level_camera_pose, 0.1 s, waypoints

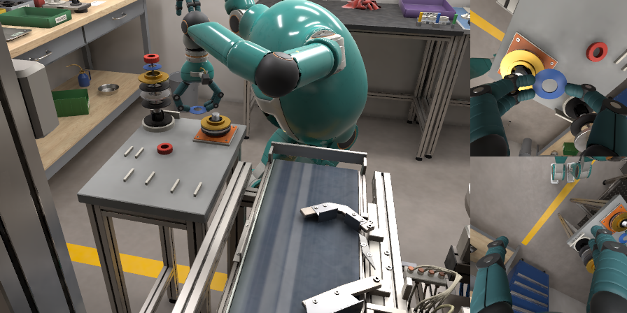R -156 325 1378, 0 100 0, 47 0 -88, 126, tips 0 -75 146, 12 74 147, -12 74 147. L -103 508 1051, -2 100 -3, -95 -3 -31, 41, tips 0 32 130, 12 -26 131, -12 -27 131. Base. Camera 597, 0 53 85, 100 0 0
R461581594500600500547500412126t500500500i500500500m500500500 L474627513498600497405497469041t500500500i500500500m500500500 B500500500

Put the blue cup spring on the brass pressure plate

L481627516495600492405493469026t500496499i500503499m500503499
